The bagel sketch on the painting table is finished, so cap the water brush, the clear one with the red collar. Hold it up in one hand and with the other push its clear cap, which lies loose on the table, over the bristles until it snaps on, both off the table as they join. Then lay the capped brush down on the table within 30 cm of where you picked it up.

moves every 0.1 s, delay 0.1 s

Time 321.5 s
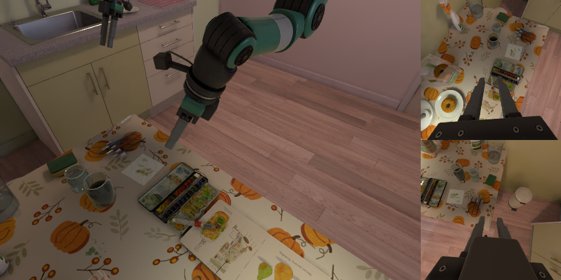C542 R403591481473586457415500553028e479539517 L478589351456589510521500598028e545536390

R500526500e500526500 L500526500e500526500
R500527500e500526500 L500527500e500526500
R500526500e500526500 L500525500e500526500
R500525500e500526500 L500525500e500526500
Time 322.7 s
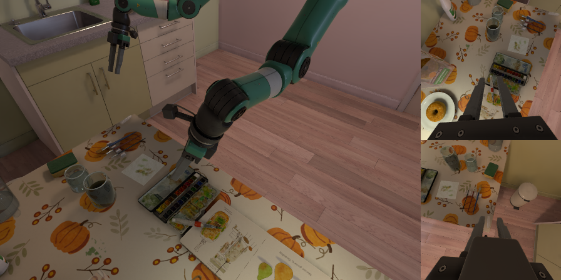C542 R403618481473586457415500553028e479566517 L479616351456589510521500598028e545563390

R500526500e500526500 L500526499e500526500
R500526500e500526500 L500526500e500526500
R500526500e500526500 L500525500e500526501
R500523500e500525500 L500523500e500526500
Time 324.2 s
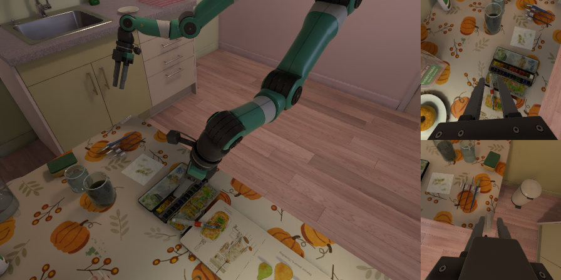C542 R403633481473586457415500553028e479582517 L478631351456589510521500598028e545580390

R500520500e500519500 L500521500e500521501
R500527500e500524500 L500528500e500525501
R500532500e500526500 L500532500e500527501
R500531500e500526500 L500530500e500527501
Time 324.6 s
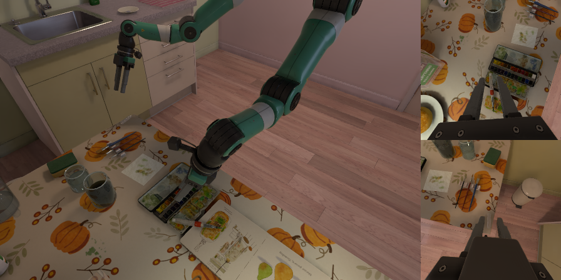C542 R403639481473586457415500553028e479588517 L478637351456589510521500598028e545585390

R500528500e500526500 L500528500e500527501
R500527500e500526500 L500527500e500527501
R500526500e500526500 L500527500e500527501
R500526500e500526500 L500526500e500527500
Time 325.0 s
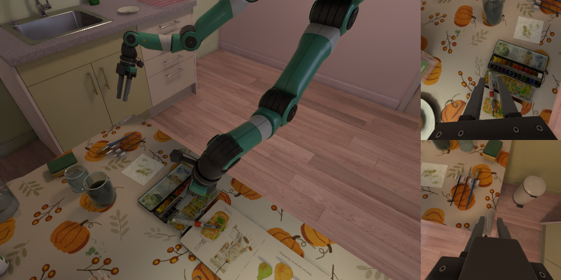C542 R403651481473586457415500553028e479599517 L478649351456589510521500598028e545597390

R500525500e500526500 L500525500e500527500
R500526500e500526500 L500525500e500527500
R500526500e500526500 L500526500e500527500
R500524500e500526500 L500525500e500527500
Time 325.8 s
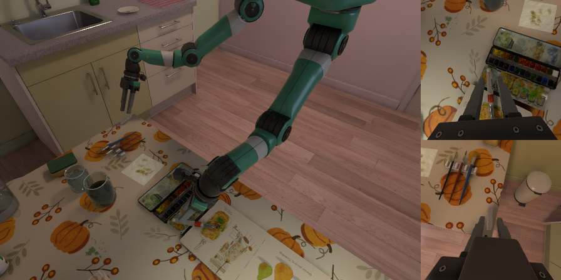C542 R403666481473586457415500553028e479615517 L478663351456589510521500598028e545612390

hold
hold
L500501500
hold
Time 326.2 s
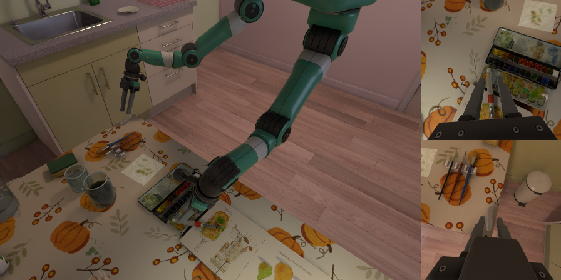C542 R403666481473586457415500553028e479615517 L478664351456589510521500598028e545612390

R500505500 L499504499
R501512500501499500500 L499511497500500501500
R502518499501498500500 L498517497
R502520499 L499519497
R501518499 L499517498
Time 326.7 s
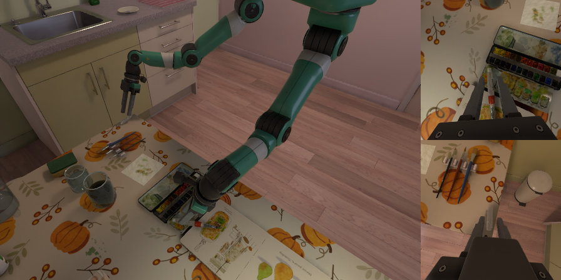C542 R403670481474587458415500552028e479615517 L478667350455589510521500598028e545611389

R501514500 L500513499
R500509500 L500509499
R500505500
L500502500
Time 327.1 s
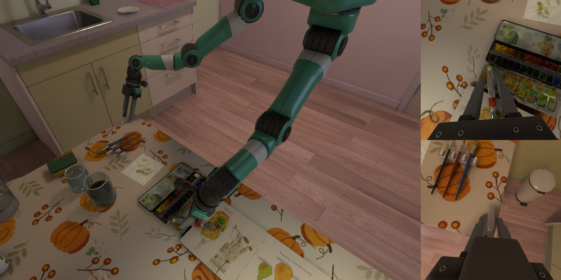C542 R403674481474587458414500552028e478615517 L478672350455589510521500598028e545611389

hold
hold
R500500500500500500495 L500500500500500500495
hold
hold
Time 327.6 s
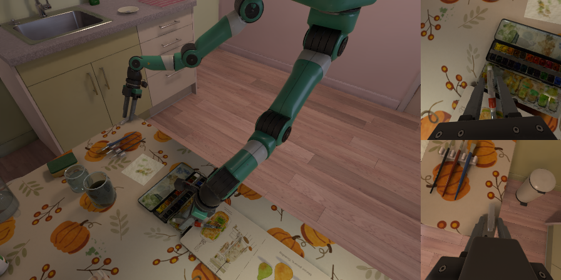C542 R403675481474587458414500552023e479615517 L478672350455589510521500598027e545611389

R500500500500500500495 L500500500500500500495
hold
R500500501500500500495 L500500500500500500495
hold
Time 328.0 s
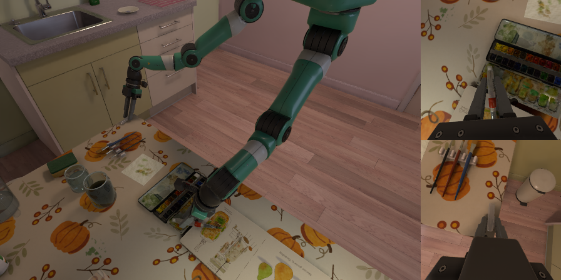C542 R403675481474587458414500552018e478615517 L478672350455589510521500598018e545611389

L500500500500500500495
hold
R500500499500500500495
hold
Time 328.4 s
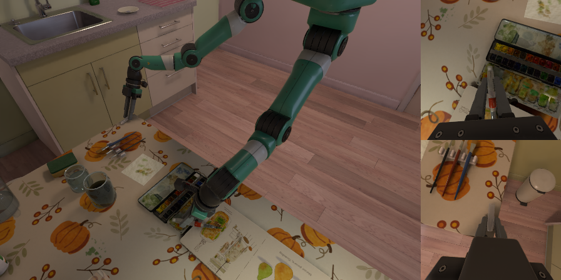C542 R403675481474587458414500552017e479615517 L478672350455589510521500598015e545611389

R500496499500500501500 L500497500499500501500
R500491499499500502500 L499492499498499502500
R505486497497501503500 L499487499497497504500
R511483494493501502500 L499484499497494505500
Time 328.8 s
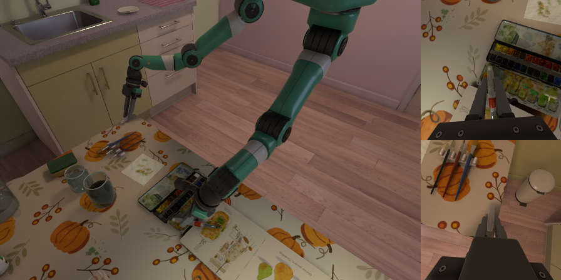C542 R403673481473586457414499552016e480617517 L478670349453588508520502598015e546614390

R526484484486502499500 L499485498498486508500
R540486475480502494500 L498488496500478511500
R552491465477501490500 L497491496503473514500
R558495460477499487500 L496492496505472516500
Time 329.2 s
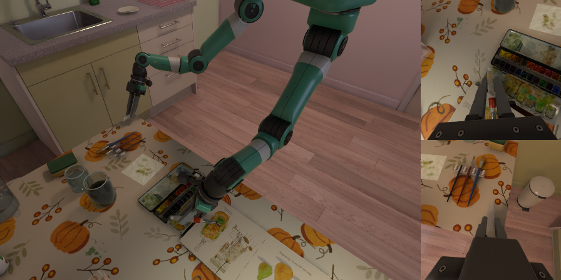C542 R412667475473579445416509554016e490627519 L477665348445583497502504600015e551623396

R560498457478497486500 L495492500507472517500
R560499458481495485500 L493492506509473518500
R561499459483493485500 L491492516511474520500
R562498461484492484500 L489491524513476521500
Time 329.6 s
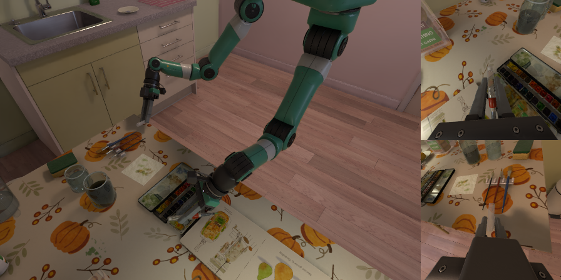C542 R433666461486566426418534546016e500634518 L475663349432572483469493595015e557631405

R563498463486491484500 L488490533516479521500
R564496464487491483500 L487490539518481522500
R565495466488490482500 L488489544520484522500
R565493468488490482500 L490487548521485522500
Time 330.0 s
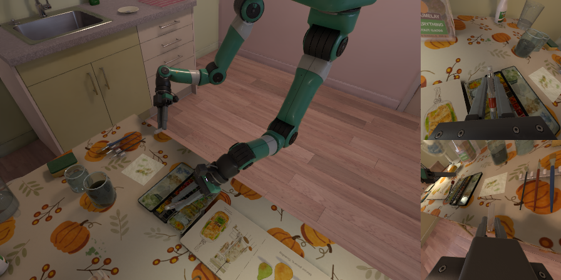C542 R451666449503555417422553533016e507637517 L472660359422559477452469582015e562637414

R566492470489489481500 L494485551523487522500
R565490471490488481500 L497483552524489522500
R559490472492488482500 L500483547523492521500
R550490474494489484500 L502484541520494518500
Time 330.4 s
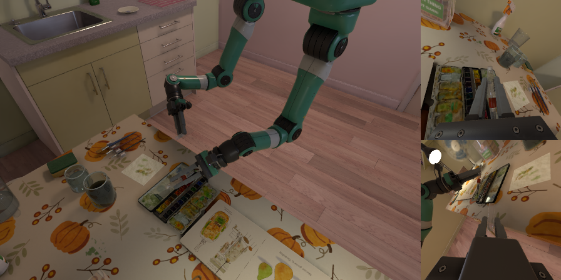C542 R477663437527539412434574513016e515640515 L469654378412541477453434559015e572643428

R537492476496491487500 L503486532516496514500
R524495479498493491500 L503489524512497510500
R512497486499496495500 L502493514508499506500
hold
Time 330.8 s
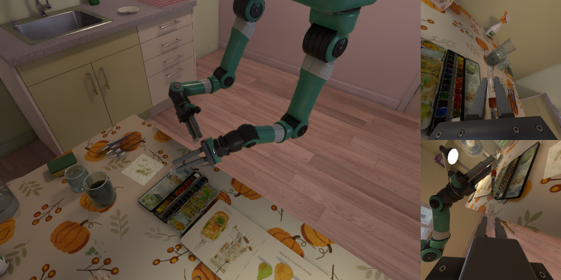C542 R489660429541530414445584503016e515639512 L470650389407531479462418542015e578644433

L500498502501500501500
hold
R500500500
hold
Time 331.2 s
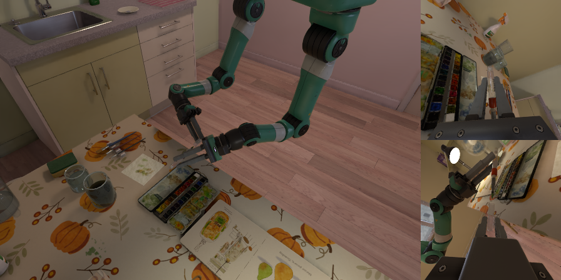C542 R490660428542530414446584503016e514639512 L470649390407530479464416541015e579644433

hold
R498499494500500500492 L500500500500500500492
R496497488499500500500
R492495482
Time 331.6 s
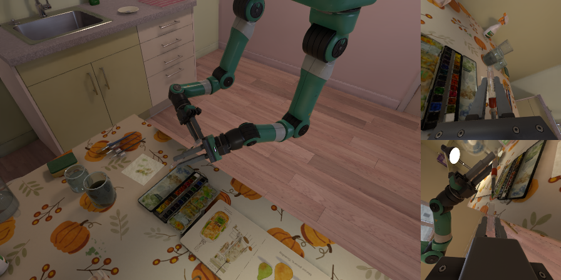C542 R489660427542530414446584503016e513639511 L471649390407530479464416541015e579644433

R490494479
R488493477
R488493476
R489493477
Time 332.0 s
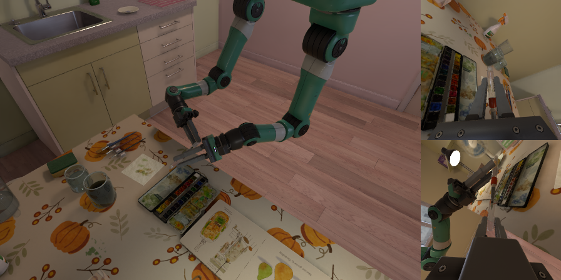C542 R486658420542529414446584502016e508635506 L470649390407530479464416541015e579644433

R491494480
R492496484
R493496487
R495497489500501500500
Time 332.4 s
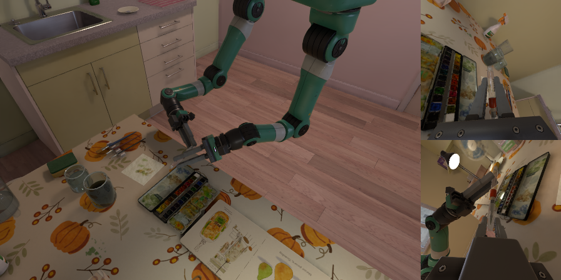C542 R483656413542529414446584502016e504632501 L470649390407530479464416541015e579644433

R496497490 L500500500500501500500
R495497491
R494497490499502501500 L500502502501502499500
R493496489
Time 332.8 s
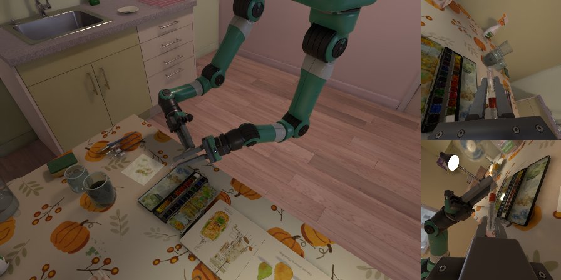C542 R482655410543529414446584502016e502630499 L470648389407529478464416541015e578644433

R493496488498503501500
R494496489
L503504508503503498500
R495496492499503500500
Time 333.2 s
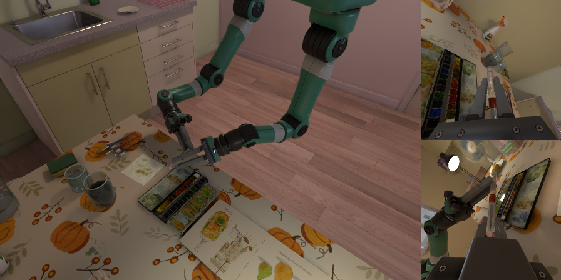C542 R481655409542529414446584501016e501629499 L470648387407529478464417542015e577644432

R496497492
hold
hold
R498498496 L503504510502502498500
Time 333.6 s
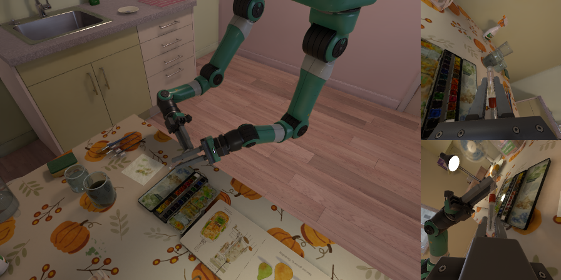C542 R481655409543529414446584501016e501629498 L469648387407529478464416542015e577644432

R500499501500502500500
R502500504 L504504509502501499500
R503501505
R502501504500500501500
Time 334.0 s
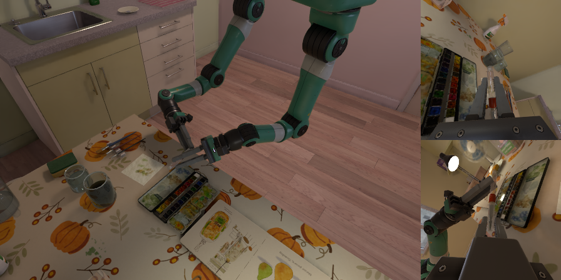C542 R481655410542529414446584502016e503631500 L470648389407530479464416541015e578644433

R502501504
L500501501500500500500
hold
hold
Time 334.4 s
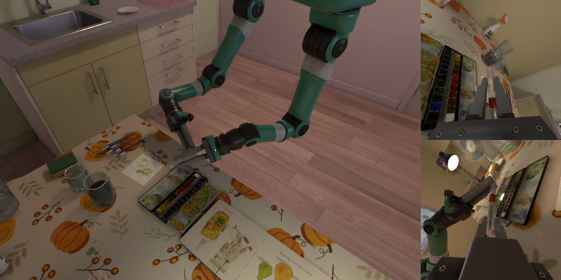C542 R482655411542530414446584503016e504631501 L470649390407530480464416541015e579644433

hold
R500499501499500500524
hold
hold
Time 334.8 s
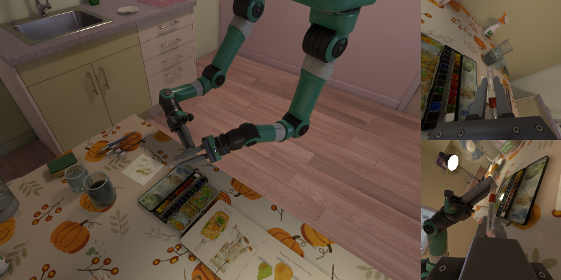C542 R482655412541529414446584502025e504632501 L470649390407530479464416541015e579644433

R500500500
hold
hold
R500500506 L500500500499501499500
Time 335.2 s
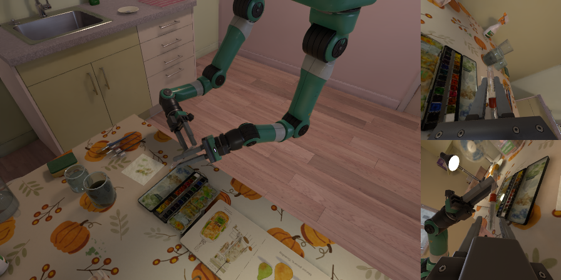C542 R482655412541529414446584502040e504632501 L470649390407530479464416541015e579644433

R499500516 L500501501497502498500
R500500528 L500502502494504496500
R503501537 L500503503490507493500
R506502538 L500505503485511490500
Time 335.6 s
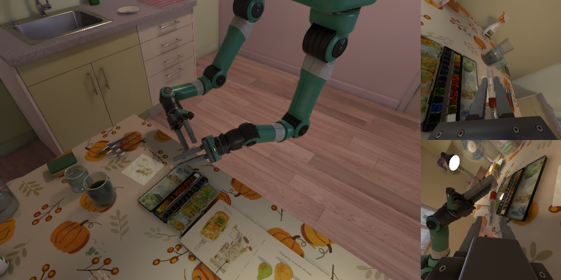C542 R482655418541529414446584502040e506635506 L470649390407532481463419546015e578644433

R508503532 L501506504481514487500
R507502521 L502506504478517485500
R504501511 L504506505477518485500
L505506505477520486500
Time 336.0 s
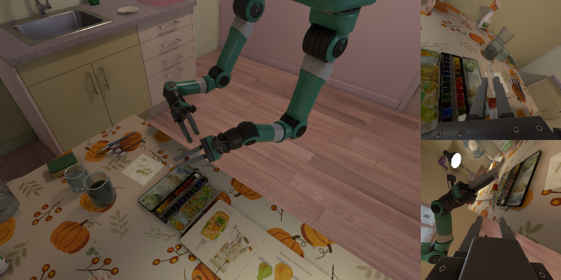C542 R484656428541529414445584502040e511638511 L471651391410542488462438569015e574643430

L507506506478521486500
L509506506479522486500
L510507507479523487500
L511508508480524487500
